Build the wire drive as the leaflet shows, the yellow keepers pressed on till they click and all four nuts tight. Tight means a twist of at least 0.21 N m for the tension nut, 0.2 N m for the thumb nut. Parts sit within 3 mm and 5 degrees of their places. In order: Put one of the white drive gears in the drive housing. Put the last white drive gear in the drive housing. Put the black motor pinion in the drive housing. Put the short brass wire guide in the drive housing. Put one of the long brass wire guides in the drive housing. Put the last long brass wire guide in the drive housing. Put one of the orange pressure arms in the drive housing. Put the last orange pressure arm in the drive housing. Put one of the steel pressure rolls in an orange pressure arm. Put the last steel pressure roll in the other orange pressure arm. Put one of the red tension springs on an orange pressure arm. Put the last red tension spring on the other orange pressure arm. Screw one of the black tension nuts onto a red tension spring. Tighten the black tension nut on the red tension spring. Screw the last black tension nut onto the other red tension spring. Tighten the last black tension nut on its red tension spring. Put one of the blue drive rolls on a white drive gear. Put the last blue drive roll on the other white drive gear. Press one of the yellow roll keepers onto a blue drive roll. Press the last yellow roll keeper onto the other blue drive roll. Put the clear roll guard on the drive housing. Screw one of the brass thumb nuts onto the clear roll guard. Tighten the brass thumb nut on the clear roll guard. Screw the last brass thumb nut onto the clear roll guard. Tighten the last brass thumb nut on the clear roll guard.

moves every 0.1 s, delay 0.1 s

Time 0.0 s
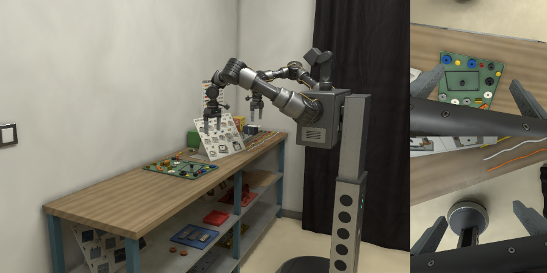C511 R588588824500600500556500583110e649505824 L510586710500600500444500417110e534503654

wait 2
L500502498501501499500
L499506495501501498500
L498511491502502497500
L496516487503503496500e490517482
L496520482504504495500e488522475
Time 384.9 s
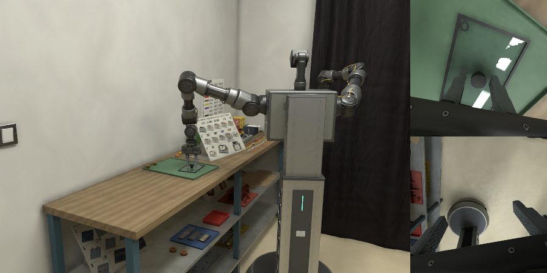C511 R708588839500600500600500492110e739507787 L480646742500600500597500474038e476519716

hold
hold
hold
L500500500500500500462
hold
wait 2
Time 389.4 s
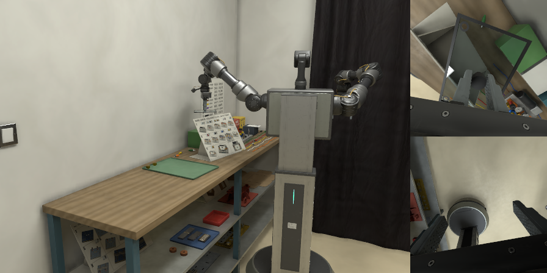C511 R748588838500600500594500465110e764507779 L509574865501600500494500600023e515490803

R502501499 B551498428
B549498431
B544498437
B537499446
L498499497 B528499458
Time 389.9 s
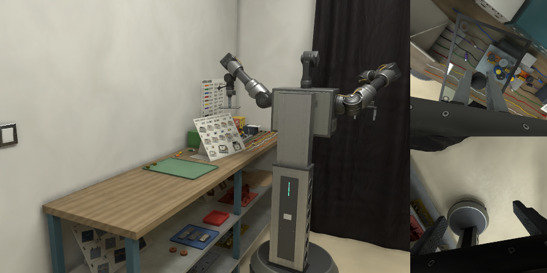C511 R782589829500600500583500444110e783507768 L557574913500600499518501598023e547490850

R498498498 B518500473
R497498498 L496499497 B508500487
R496497499 L494499497
hold
hold
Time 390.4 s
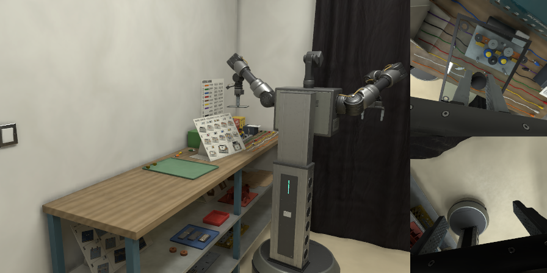C511 R788588827500600500580500440110e786507766 L565574920501600500522500598023e554490858

hold
hold
R501501500
hold
hold
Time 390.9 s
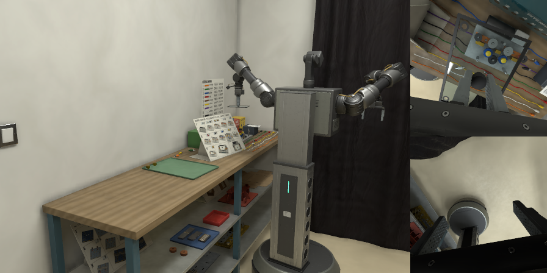C511 R788588826500600500580500440110e787507766 L567574920500600500523500597023e554490859

hold
hold
L503508503500492500500
L505519507500482500500
L507536514500468500500
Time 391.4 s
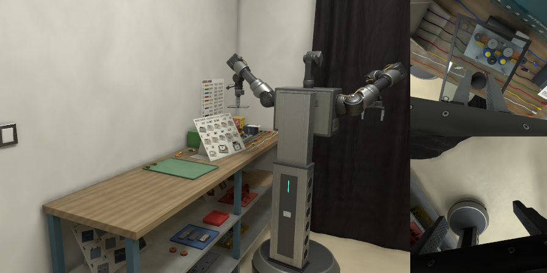C511 R788588826500600500580500440110e786507766 L568577921500600500512500599023e554493861

L509548519500458500500
L511556522500451500500
L512557523500449500500
L513556522500450500500
L512553520501452500500
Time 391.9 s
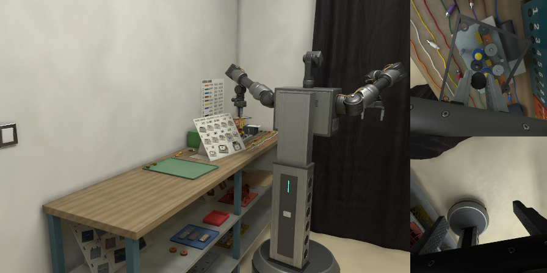C511 R788588827500600500580500440110e786507766 L573603931500600499437501578023e554512876

L510546517501457500500
L507537514501465500500
L506525511501477500500
L504515507501486500500
L503506503500493500500
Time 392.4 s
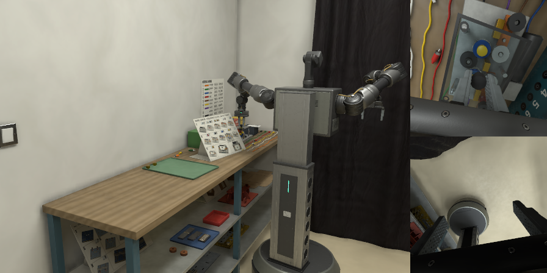C511 R788588827500600500580500440110e786507766 L576621938500600500406500535023e558523884

hold
hold
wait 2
L499501500
L498502500
L498504500501499500500
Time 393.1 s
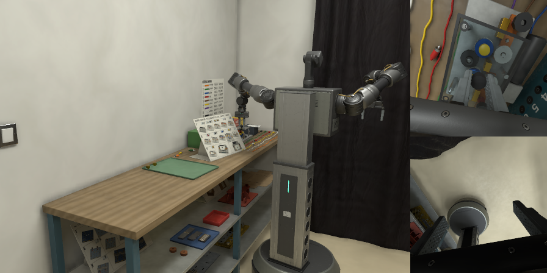C511 R788588826500600500580500440110e786507766 L576621938500600499406500533023e559524885

L499505500
L500506499
L500505499
L500504500
L500503500
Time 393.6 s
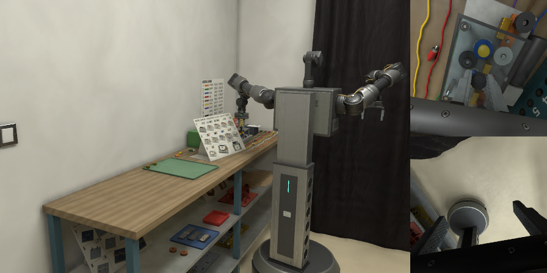C511 R788588826500600500580500440110e786507766 L576624938500600500405500532023e558526885

L500503500
L501504500
L501503500
hold
hold
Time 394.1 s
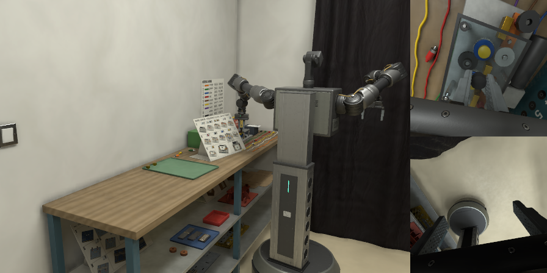C511 R788588827500600500580500440110e786507766 L576626938500600500405500532023e558527886

L500503499
L500506499
L500506500
hold
L500501500
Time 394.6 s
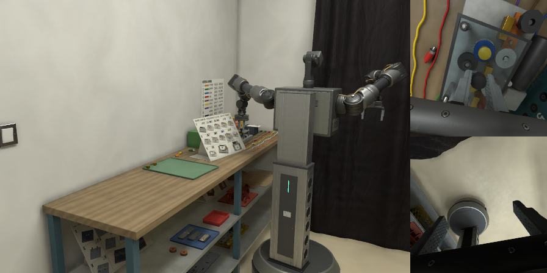C511 R788588826500600500580500440110e786507766 L576628938500600500405500532023e559527886

hold
hold
L500501500500500500511
hold
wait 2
L500494499
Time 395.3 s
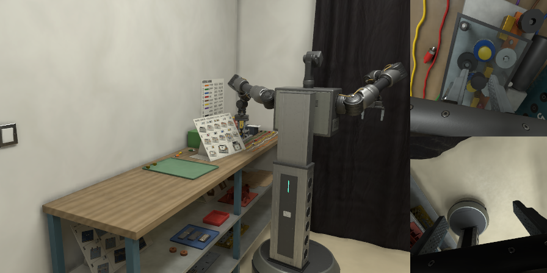C511 R788588826500600500580500440110e786507766 L576628938500600500405500532034e559527886

L499482499
L497466496500503500506
L493451490500507500500
L489443484500511500500
L485440479499514500500e484468473
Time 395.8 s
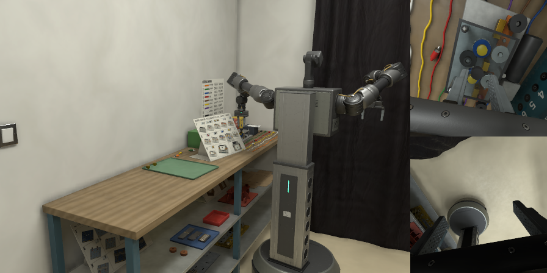C511 R788588827500600500580500440110e786507766 L574614936500600501407500538040e554519880

L484440477499515500500e490460470
L483441477499515500500e497453468
L484445478499514501500e502453468
L486452480499513501500e504462473
L490464485499510501500e503474480
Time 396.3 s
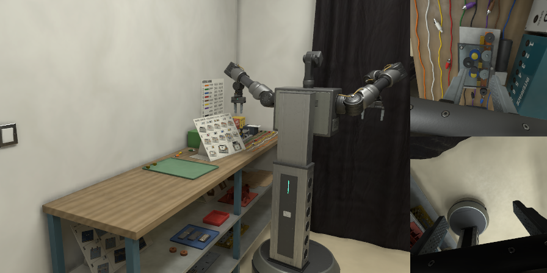C511 R788588826500600500580500440110e786507766 L567585926500600500419500559040e551499865

L493476491500506500500e502484486
L495488495500503500500
L498495498
hold
hold
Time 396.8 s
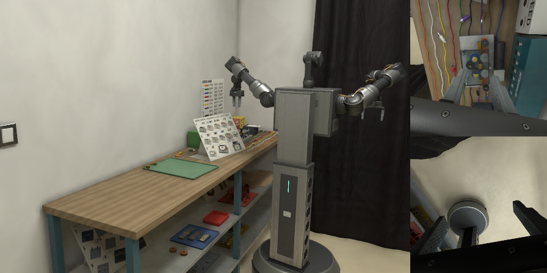C511 R788588826500600500580500440110e786507766 L564576922500600500424500565040e551495861

hold
B498500503
B491500513
B480500527
R497498499 L496500497 B470499542
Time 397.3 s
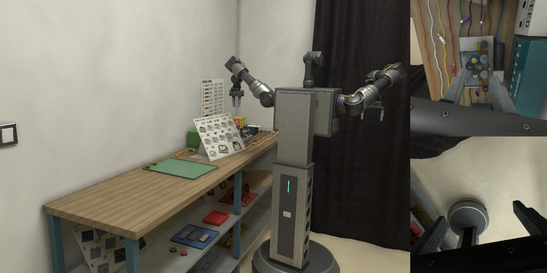C511 R786589828500600500581500441110e784507767 L560577919500600500423500564040e546495854

B461498555
R495496498 L494499496 B454497565
B447497571
R500500500 L500499499 B444496576
L501498497500500500500 B443496578
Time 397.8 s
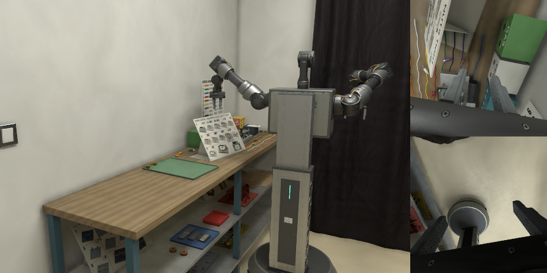C511 R754588837500600500592500460110e764507778 L514577876500600500411500546040e513495807

B445496576
B448496570
L502500501 B453497564
B459498554
R503502501 B468498542
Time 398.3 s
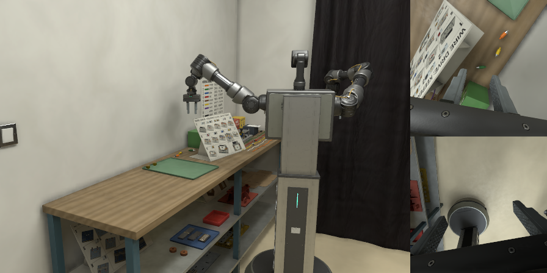C511 R715588837500600500599500485110e742507784 L473577813501600500402500521040e491495749

R503502501 L503499503 B478499530
R503502502 B489499515
R503501502 L502500506
hold
L502500503
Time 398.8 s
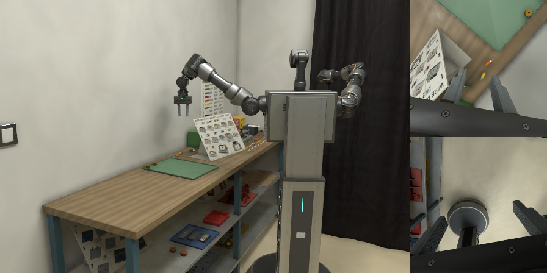C511 R706588835500600500600500492110e737507784 L466576795500600500401500514040e488495737

hold
hold
hold
hold
L501500502
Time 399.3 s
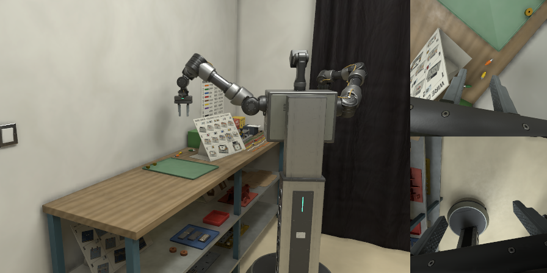C511 R706588835500600500600500492110e737507784 L466577794500600500401500514040e488495737

hold
R500500499
B500500500
L498506493
L496513484500499500500
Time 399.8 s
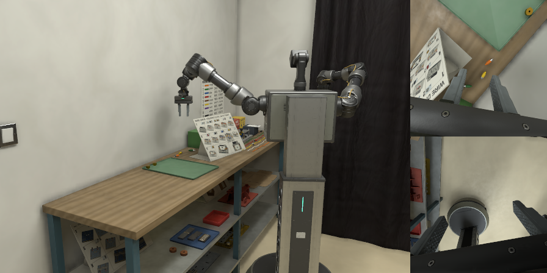C511 R706588836500600500600500493110e737507784 L466577795500600500401500514040e488495736

L492525470500497500500
L487534458500496500500
L481541451500495500500
L477542451500495500500
L474543453499495500500e491519470
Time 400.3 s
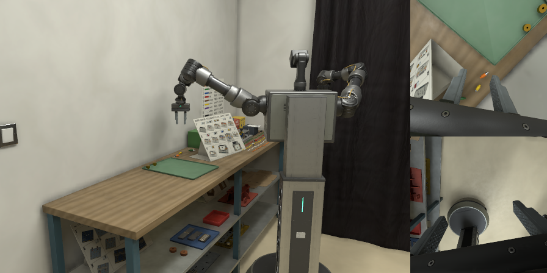C511 R706588836500600500600500493110e737507784 L459592777500600501400500508040e480506719

R501500501 L472542456499496500500e494515477
L467542458499496500500
L463542461500495501500
L458542464500495501500
L456542468500495501500
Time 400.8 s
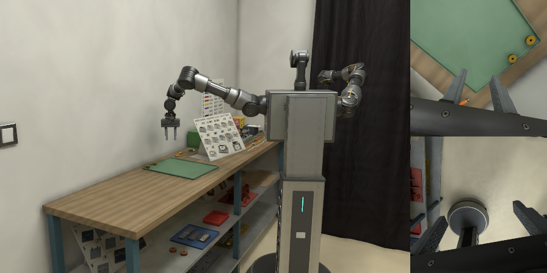C511 R706588836500600500600500492110e737507784 L444613757501600500400501500040e476516711

L454542473500495500500
L452541477500495501500
L454538482500496501500
L459533486500497501500
L470524491500497501500
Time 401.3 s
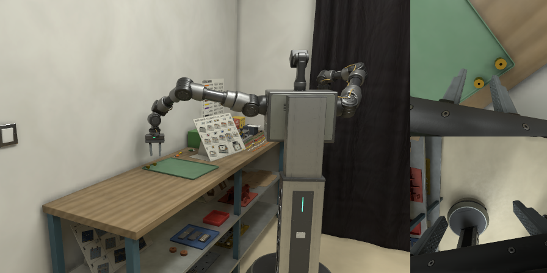C511 R706588836500600500600500492110e737507784 L421633745501600500400501493040e470533719

L479516495
L489507498
L496502500
hold
hold
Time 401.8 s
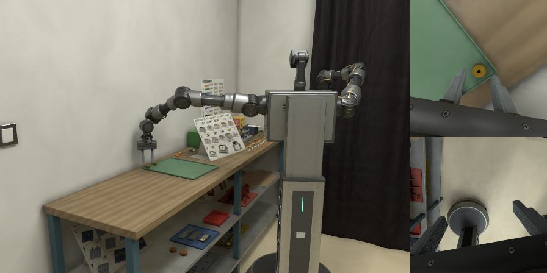C511 R706588836500600500600500493110e737507784 L414639743500600500400500490040e469540723

hold
L499509500
L499518499
L500520500
L500515500
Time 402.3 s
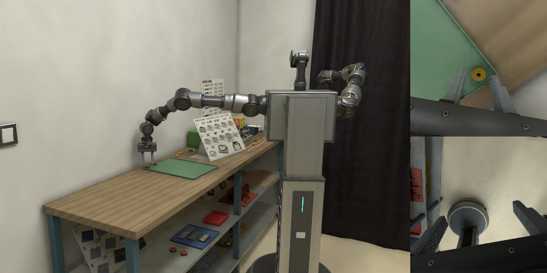C511 R706588836500600500600500493110e737507784 L414644743500600500400500491040e469543725

L500508500
hold
hold
hold
hold
L500500500500500500460
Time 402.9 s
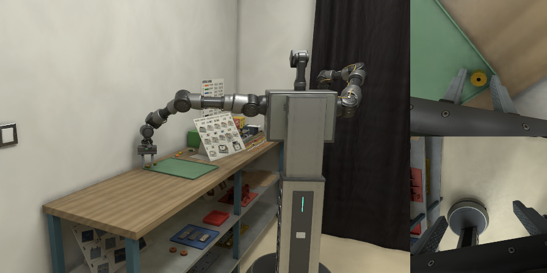C511 R706588836500600500600500493110e737507784 L414646743500600500400500490040e469545725

hold
hold
hold
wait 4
L500487500
L503473500
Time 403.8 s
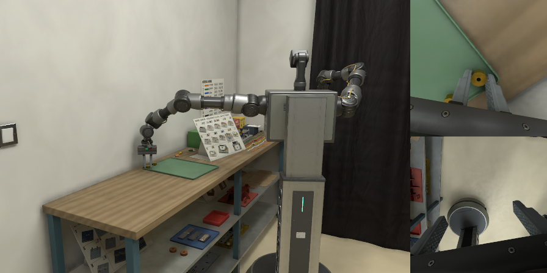C511 R706588836500600500600500493110e737507784 L414646743500600500400500490025e469544725

L519462501499502500500
L539460504500504500500
L555464508500507500500
L564471511500508499500
L566478514500508499500
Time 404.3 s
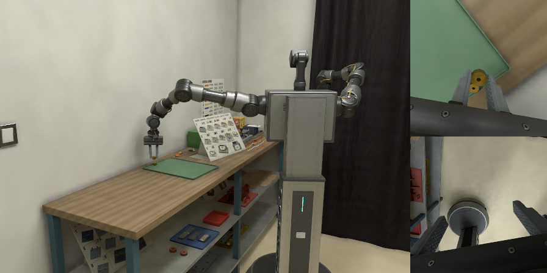C511 R706588836500600500600500493110e737507784 L429629745499600500400499497025e473523711

L566479517500508499500
L564479518500508499500
L565478521500508498500
L564478523500508499500
L564479526500508499500
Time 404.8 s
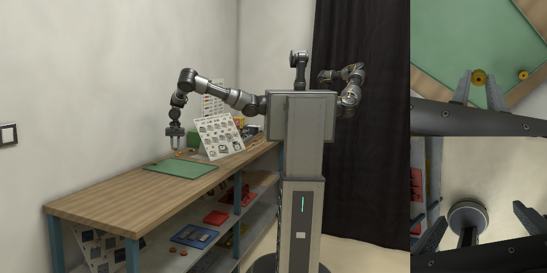C511 R706588836500600500600500492110e737507784 L461619753499600500401499510025e478513705

L563479528500508499500
L561479530500508499500
L560479533500509499500
L558479535500508499500
L555481535500508498500
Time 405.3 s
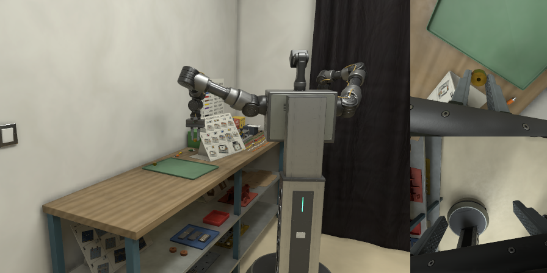C511 R706588836500600500600500492110e737507784 L491608768499600500403499525025e477513716

L551482535500507499500e499502549
L546483533500506499500e512481550
L541484531500506499500e522466547
L533487525500505499500e521471535
L524491518500504499500
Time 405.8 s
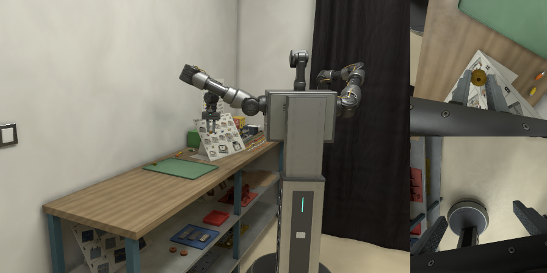C511 R706588836500600500600500493110e737507784 L513599784499600500407499536025e483504739

L512496509
L504498504
hold
hold
hold
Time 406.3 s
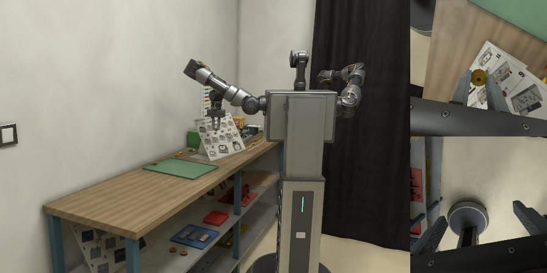C511 R706588836500600500600500493110e737507784 L518597787500600500407500538025e485502742

B501500498
B507500490
B517500476
B528499460
R503503504 L503501505 B538498448
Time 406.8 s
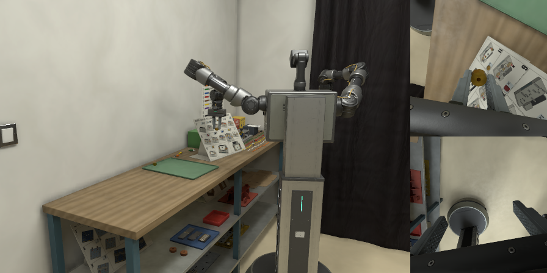C511 R712587835500600500599500488110e743507783 L522597795500600501409500542025e488502757

R505504504 B545498438
R504502501 L503499503 B551497430
B553497426
L501499499 B553496424
B551497428
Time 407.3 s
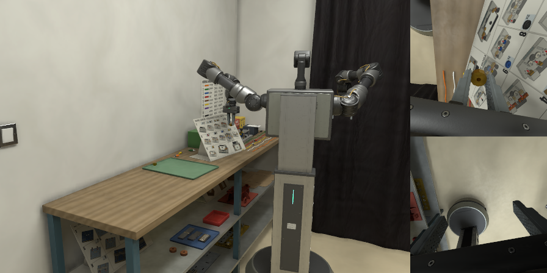C511 R748588836500600500593500465110e766507776 L554597843500600500422500562025e513502815

B546497435
B540498446
B531498455
L497499497 B520499472
R497498498 B509499487
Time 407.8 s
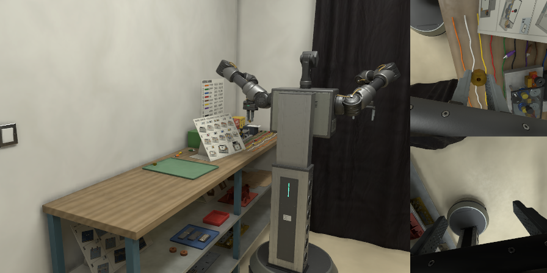C511 R778589829500600500584500446110e780507768 L589598876499600500436500577025e539502853

R495497499
L496499498
L498499499500500499500
hold
hold
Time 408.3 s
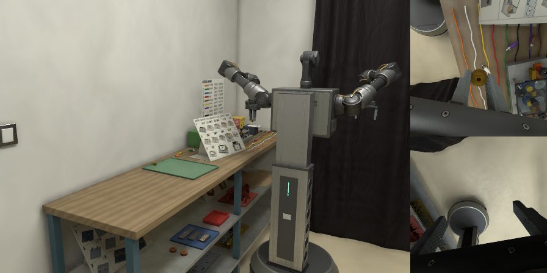C511 R778588829500600500584500445110e781507768 L589597877500600500437500578025e539502853

L501500500
hold
hold
hold
hold
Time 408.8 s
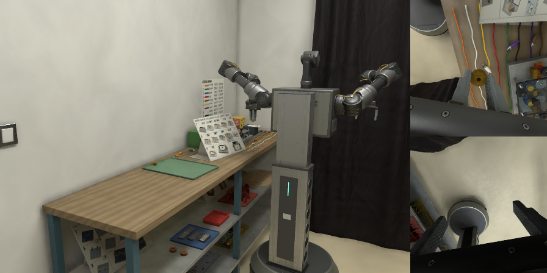C511 R778588829500600500584500445110e781507768 L590597877500600500437500578025e539502853

L499503508500495500500 B500500500
L495506518500489500500
L491512533500481500500
L488517545500474500500
L487522551500470500500
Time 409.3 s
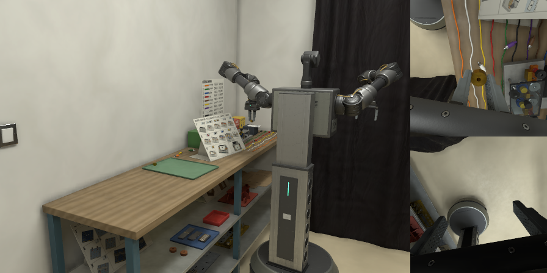C511 R778588828500600500584500445110e781507768 L588601886500600499424501565025e541506858

L487525552501469500500
L487527550501470500500
L488526547501472500500
L489523541501476500500
L492519533501480500500
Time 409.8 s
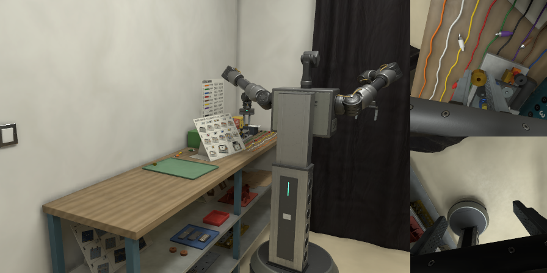C511 R778588829500600500584500445110e781507768 L582613910501600499402501521025e548514869

L495513523501486500500
L497508514501492500500
L499502506501496500500
hold
L500499500
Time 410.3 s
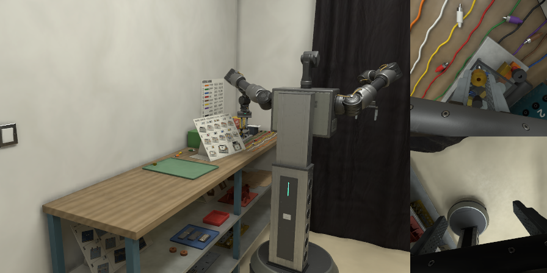C511 R778588829500600500584500445110e781507768 L579618919500600500400500503025e551517872

L500500500
hold
L500504500
L499510500
L499513500
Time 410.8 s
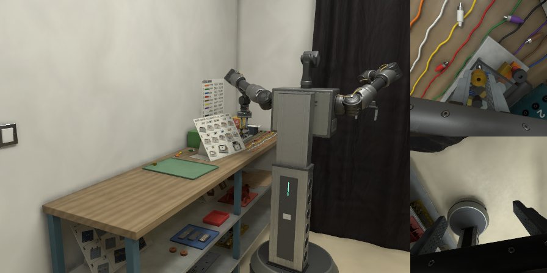C511 R778588829500600500584500445110e781507768 L579620919500600500400500503025e551518873

L499511500
L500508500500501500500
L500506500500503500500
L500504500500508500500
L500503500500514500500
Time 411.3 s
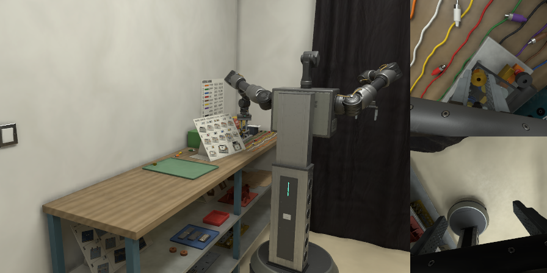C511 R778588829500600500584500445110e781507768 L579624919500600500400500507025e552520874

L500504499500517500500
L500506499500517500500
L500506499500513500500
hold
L500502500500502500500
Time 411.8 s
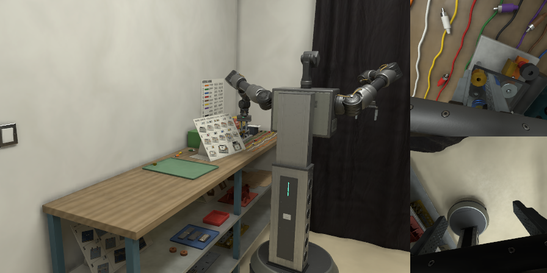C511 R778588829500600500584500445110e781507768 L579626919500600500405500530025e553520875

hold
hold
L500502500500522500500
L500502499500545500500
L500502499500559500500
L500502499500560500500
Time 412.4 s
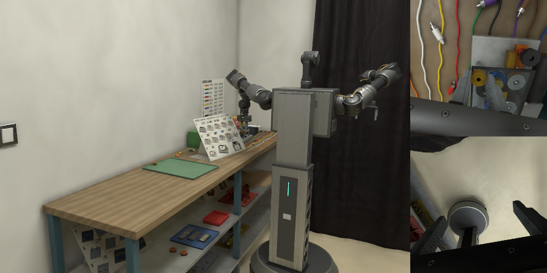C511 R778588828500600500584500445110e781507768 L579626919500600500430500571025e555517875

L499502499500561500500
L499502499500561500500e515488502
L499502499500561500500
L499502500500560500500
L498502500500560500500
